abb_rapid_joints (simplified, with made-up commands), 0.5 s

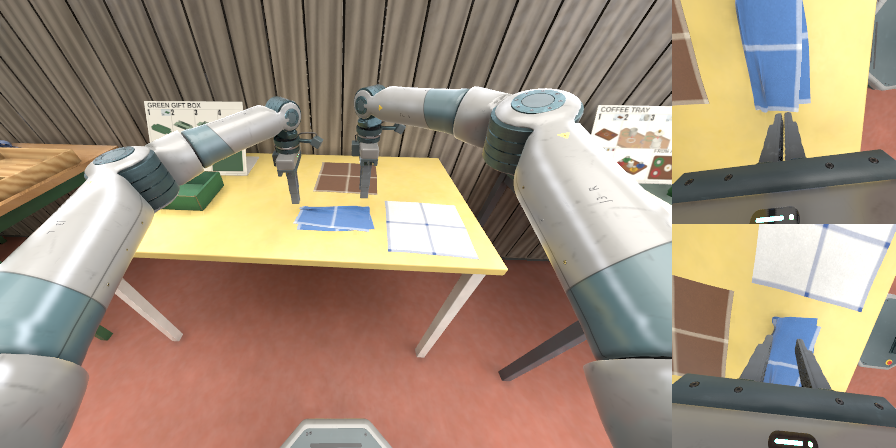R joints 104 11 -109 57 -70 85 -46, 761 -91 103, 0 0 -100, -100 2 0, 40. L joints 91 20 -83 67 88 -97 -44, 743 131 81, 1 0 -100, -100 2 -1, 4. Torso joints 554. Base. Head 0 41. Camera 141 0 507, 75 0 -66, 0 -100 0
T_ROB_R: MoveAbsJ [104.3,11.4,-108.7,56.8,-70.0,84.8,-46.4], v10, fine, tool0;
T_ROB_R: g_MoveTo 40.0;
T_ROB_L: MoveAbsJ [91.2,19.6,-82.9,66.7,87.6,-96.8,-44.3], v10, fine, tool0;
T_ROB_L: g_MoveTo 4.2;
Set_torso [554.4];
Set_base [0.0,0.0,0.0];
Set_head [-0.1,41.4];

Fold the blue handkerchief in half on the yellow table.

T_ROB_L: MoveAbsJ [87.3,23.2,-83.4,72.4,85.9,-94.4,-42.4], v100, fine, tool0;
T_ROB_L: g_MoveTo 0.0;
Set_base [0.0,0.1,0.0];
Set_head [-0.3,41.4];
